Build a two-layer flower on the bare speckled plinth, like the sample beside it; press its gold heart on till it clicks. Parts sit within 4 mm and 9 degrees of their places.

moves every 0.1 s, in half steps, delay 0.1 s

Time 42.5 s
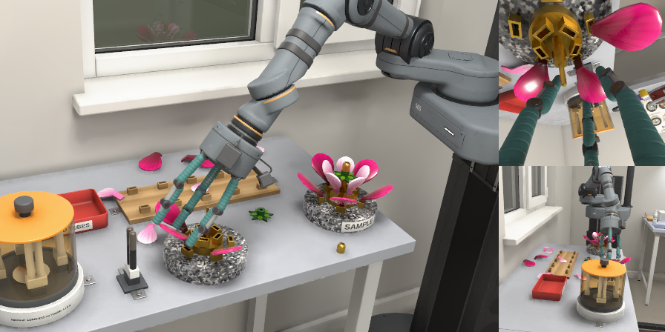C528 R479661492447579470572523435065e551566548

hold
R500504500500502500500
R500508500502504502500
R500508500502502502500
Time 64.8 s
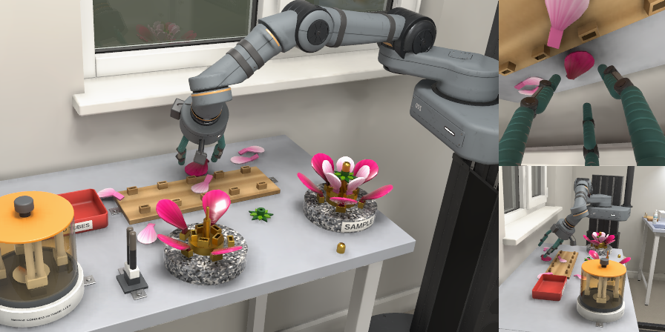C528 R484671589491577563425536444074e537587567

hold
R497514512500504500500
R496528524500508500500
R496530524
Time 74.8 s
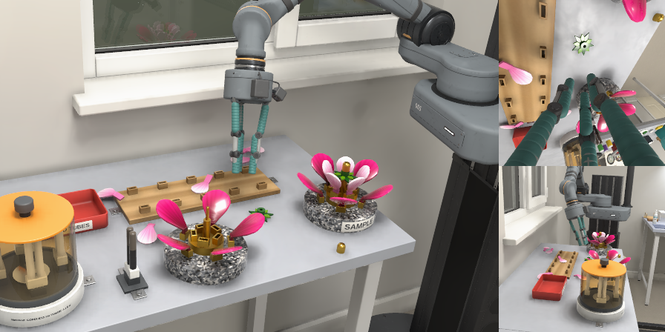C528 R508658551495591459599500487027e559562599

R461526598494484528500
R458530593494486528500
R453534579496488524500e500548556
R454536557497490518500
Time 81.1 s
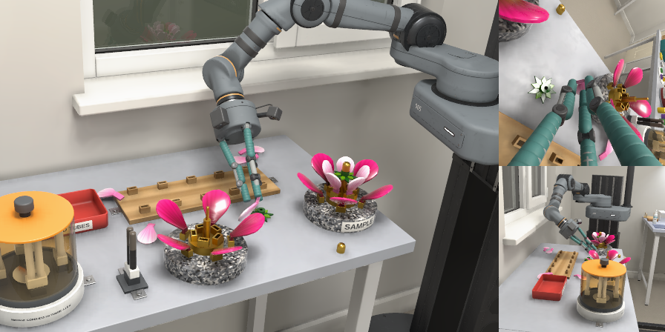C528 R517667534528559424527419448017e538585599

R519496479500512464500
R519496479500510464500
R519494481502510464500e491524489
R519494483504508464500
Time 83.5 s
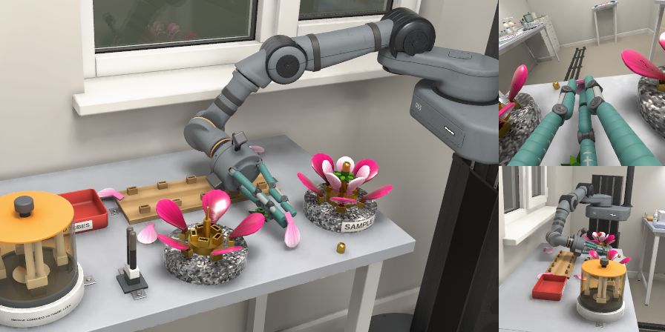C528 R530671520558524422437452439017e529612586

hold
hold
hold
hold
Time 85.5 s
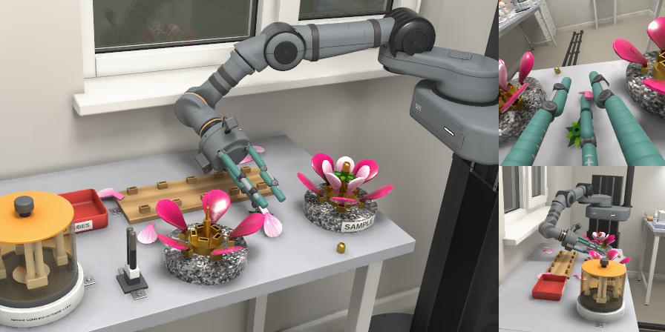C528 R524669529554543428443456431038e529598590

R509512489531500522500
R509512489531500522500
R511514487530500524500
R511516485528500524500
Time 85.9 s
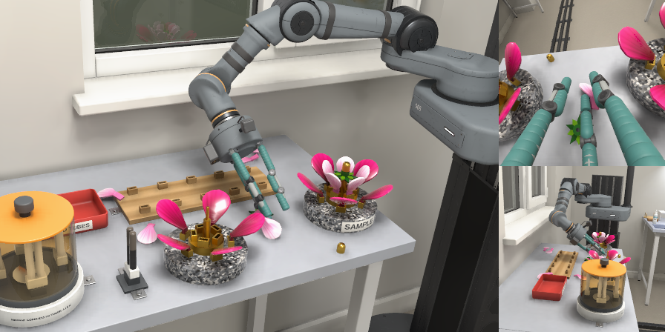C528 R526672527545567440450463422038e536583584

R511516483529500522500
R511514485531500522500
R509510487529500522500
R498504502519500513500
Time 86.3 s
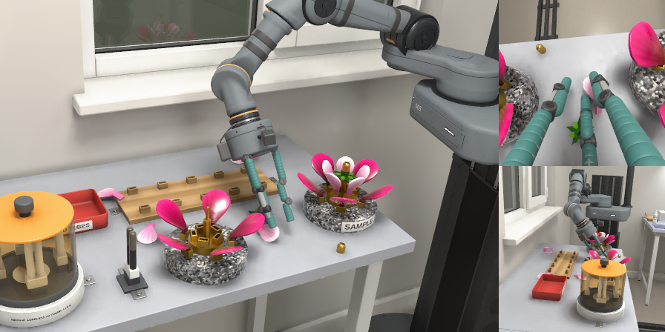C528 R528675523532585457455473415038e544572575

R485498519
R478498529
R480494525
R489480515
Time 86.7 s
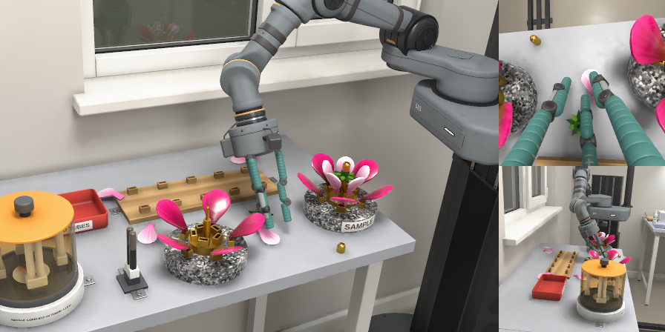C528 R525675527528588462456477413038e543571576

R493464508
R496454506
R498452506
R500468502
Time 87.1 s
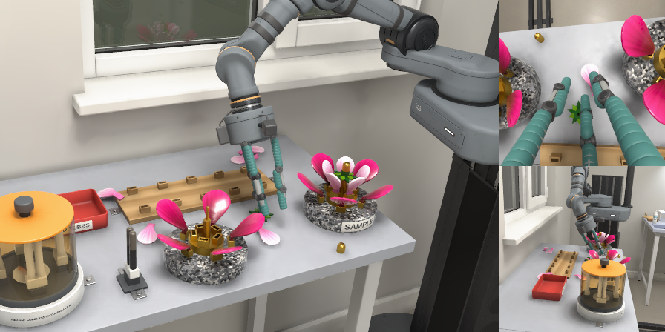C528 R524667529528588462456476413038e545565579

R500490500
hold
hold
R500494496501490508511
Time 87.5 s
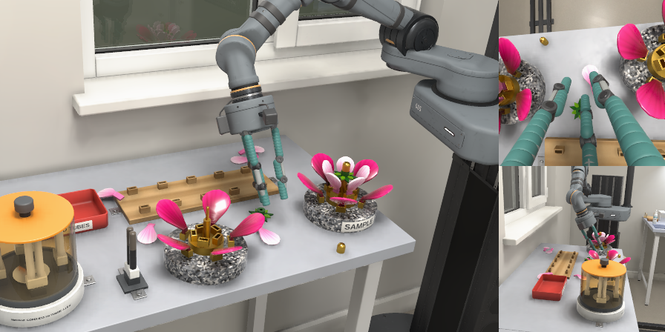C528 R524664529529588462456477413038e545564579

R501488492505480518500
R503490488507474522500
R501498488507472522500
R501506488509472521500e520494475
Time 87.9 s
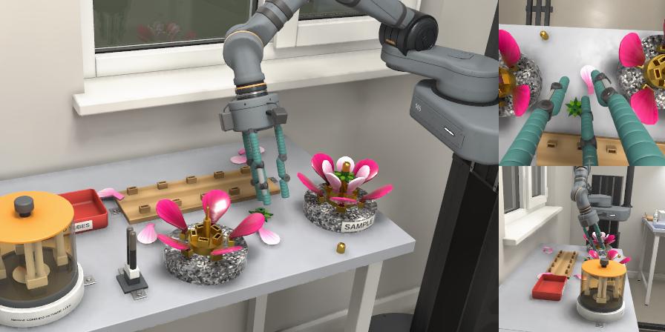C528 R524663527521593470476475406049e549560575

R501506488511470521500e522496473
R503508488511470521500
R503508486511470521500
R503510486511470521500
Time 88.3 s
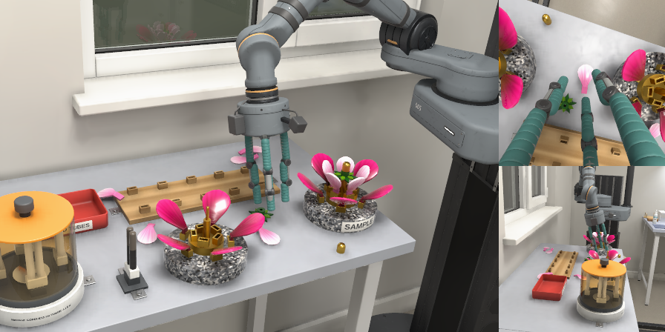C528 R524664525512597481501481402049e553559569

R505512486513468519500
R505512488513468517500
R503514488515470517500
R503516486515470515500
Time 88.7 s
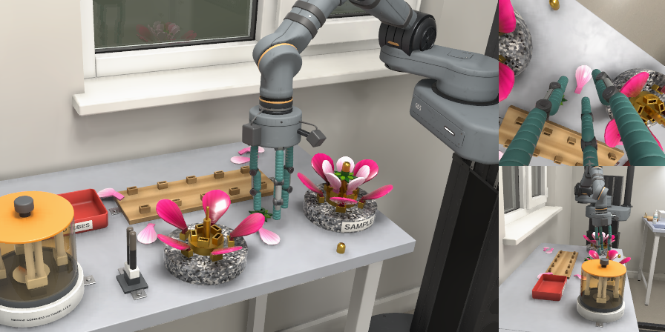C528 R525667522503600491523490403049e557559561

R503520486515470513500
R501524488513474511500
R501524492509482509500
R500516496
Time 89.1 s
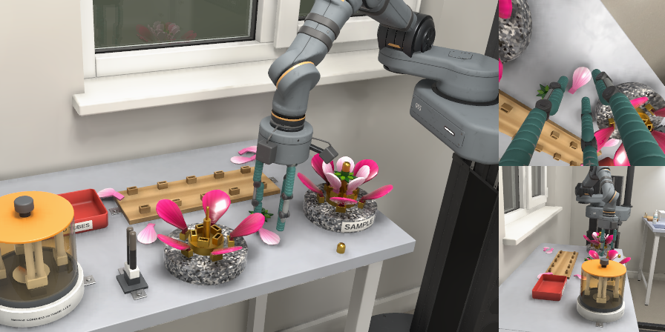C528 R525672519494600501544504410049e559562554

R502506500502498502500
hold
hold
R498516500500500498500
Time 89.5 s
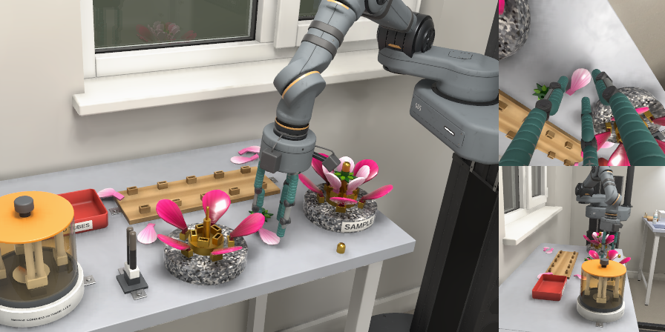C528 R525673519493600502545505411049e559562553

R498532500
R498536502500498498500
R498530502
R500520502498500500500
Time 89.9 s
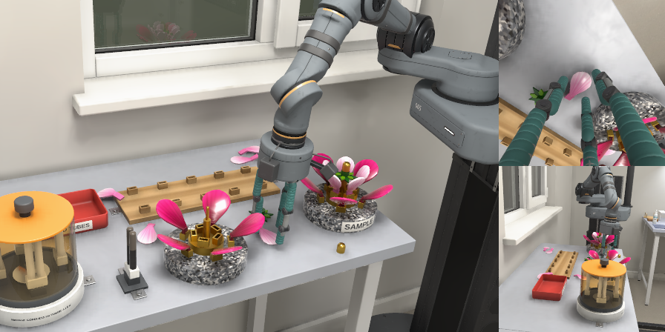C528 R525680520495600503546505411049e557567551

R500510500
R500506500
hold
hold
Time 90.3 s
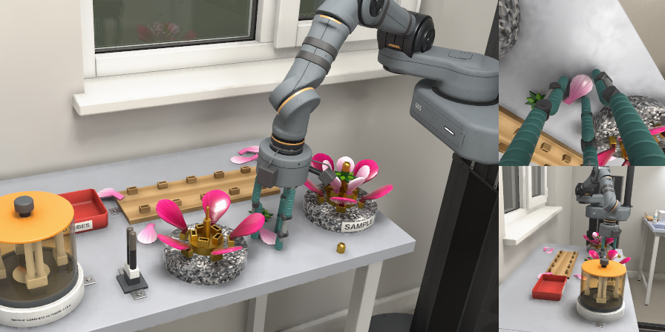C528 R525681520495600502545504411049e557568551

R500498500500500500476
hold
hold
hold
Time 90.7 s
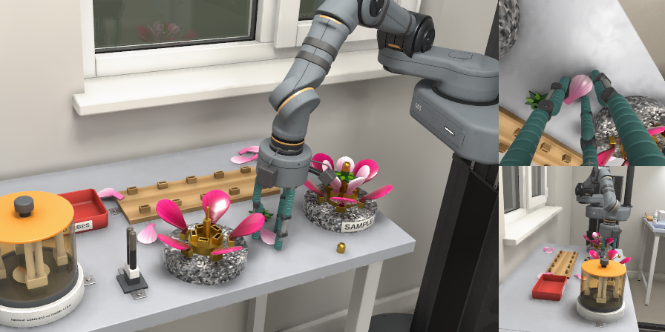C528 R525681520495600502545504411039e557568551

hold
hold
hold
R500494500
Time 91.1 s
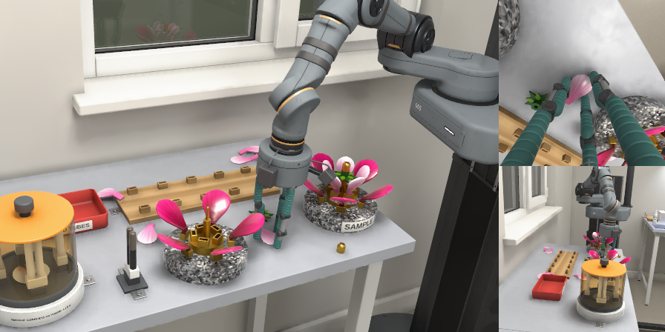C528 R525681520495600502545504411038e557568551

R500486500
R500482500
R500478500
R500476500
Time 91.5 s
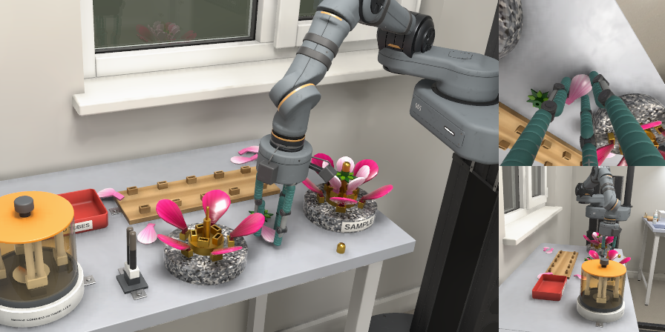C528 R525678520495600502545504411038e558565552

R500478502
R500486500
R500494500
hold
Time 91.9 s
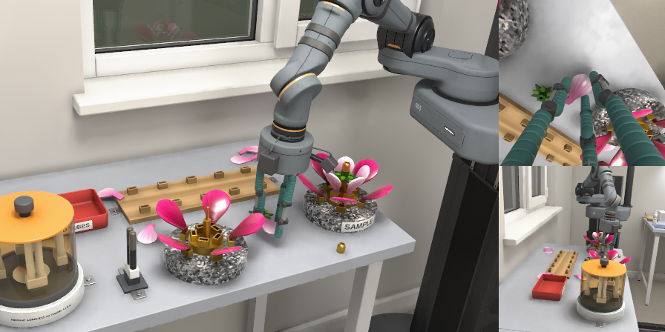C528 R525674520495600502545504411038e558563553

hold
R506480502498502500500
R510458505494504502500
R508442503484512503500
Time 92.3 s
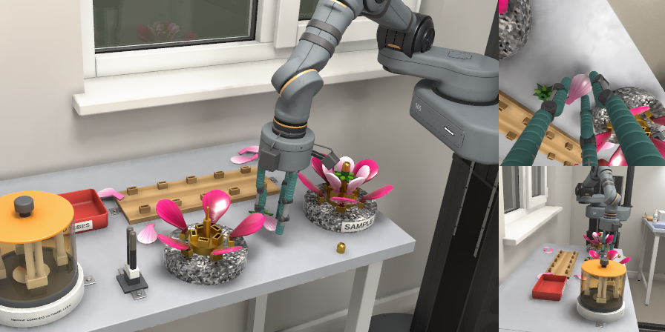C528 R526670520494600500544502410038e560559556

R502440496476518502500
R495448492472520500500e520470559
R489458487470520500500e516484557
R485464485468520498500
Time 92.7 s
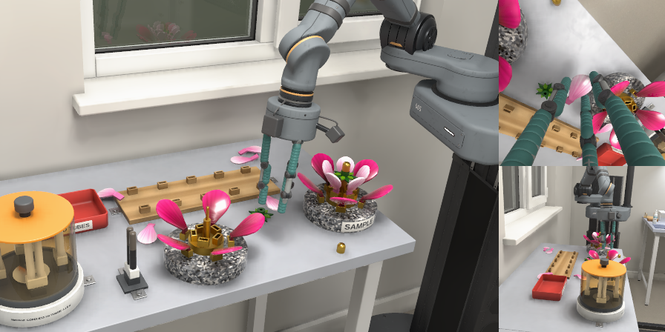C528 R525657518490597478529482406038e565553568

R483466485468520498500
R479472483468520498500
R477474480468520496500
R475476480468518496500
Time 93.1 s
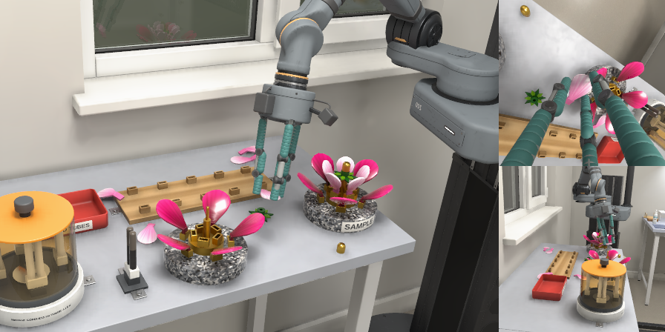C528 R520651514488590458514460410038e566552577

R473478480466518494500
R471482478466518494500
R470484476466518492500
R470486476466516492500
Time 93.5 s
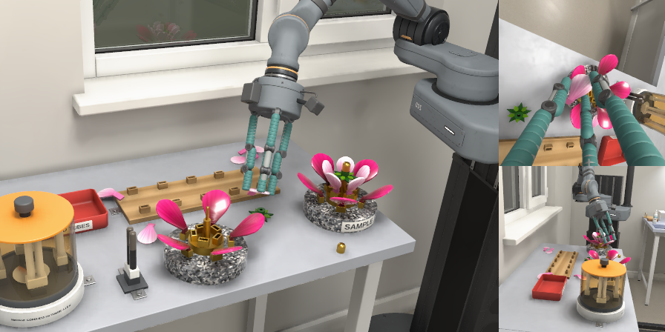C528 R514647510485578440500439421038e565557583

R468488476466514492500
R466490474467514490500
R462494471467514488500
R458498469465514488500
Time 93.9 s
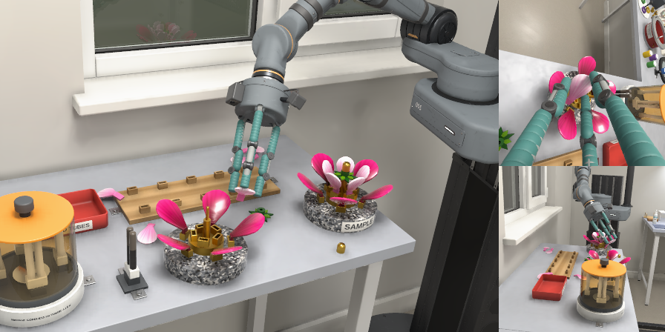C528 R507645505484565426488424436038e562567586

R454502467465512488500
R448510466467510488500
R444520464469510488500
R450530467477508490500
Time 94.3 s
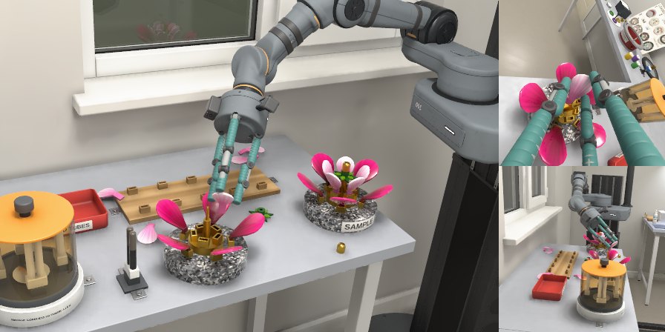C528 R496647498483548414476413457038e554583586

R464536474486504495500
R481534485
R494528494498502500500
R500516500
